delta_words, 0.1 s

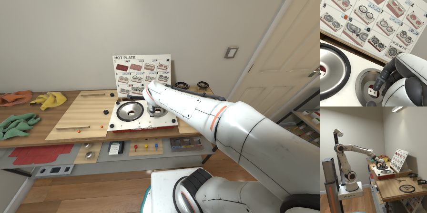R -44 507 465, -9 100 2, 11 -1 99, 13, tips 24 42 155, 25 91 156, 9 62 106, -14 57 94, -30 55 85. Base. Head -5 45. Camera 621, 0 71 71, 100 0 0

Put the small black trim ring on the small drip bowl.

R right 54 away 14 tipright 1 close 1t501500500i500500500m500500500r500501499l501500500 B500500500 E500499
